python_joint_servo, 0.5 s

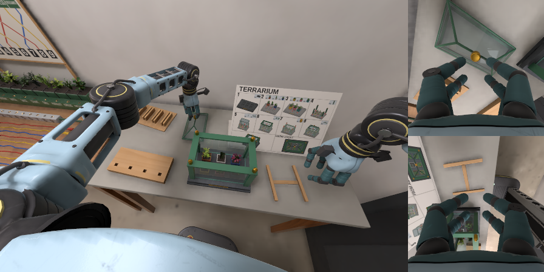R joints 103 72 -102 127 -87 88 47, 385 -259 220, 1 0 -100, -99 -12 -1, 24, tips 19 -20 131, 19 20 131, -19 20 131, -19 -19 131. L joints 81 19 -95 40 -89 79 -122, 625 215 107, 0 0 -100, -80 -60 0, 33, tips 18 25 131, 19 -25 131, -19 -24 131, -19 24 131. Torso joints 763. Base. Head 15 53. Camera 126 18 635, 58 15 -80, 26 -97 0
right.servo_j([1.805, 1.257, -1.785, 2.213, -1.515, 1.530, 0.829])
right.gripper.move(0.024)
right.move_thumb(0.019, -0.020, 0.131)
right.move_index(0.019, 0.020, 0.131)
right.move_middle(-0.019, 0.020, 0.131)
right.move_ring(-0.019, -0.019, 0.131)
left.servo_j([1.422, 0.325, -1.664, 0.691, -1.555, 1.373, -2.132])
left.gripper.move(0.033)
left.move_thumb(0.018, 0.025, 0.131)
left.move_index(0.019, -0.025, 0.131)
left.move_middle(-0.019, -0.024, 0.131)
left.move_ring(-0.019, 0.024, 0.131)
torso.move(0.763)
base.move(0.000, 0.000, 0.000)
head.move(0.259, 0.925)

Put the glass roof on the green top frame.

right.gripper.move(0.025)
right.move_thumb(0.019, -0.021, 0.131)
right.move_index(0.019, 0.021, 0.131)
left.servo_j([1.377, 0.293, -1.668, 0.630, -1.560, 1.330, -2.156])
left.gripper.move(0.034)
left.move_thumb(0.019, 0.025, 0.131)
left.move_middle(-0.019, -0.025, 0.131)
left.move_ring(-0.019, 0.025, 0.131)
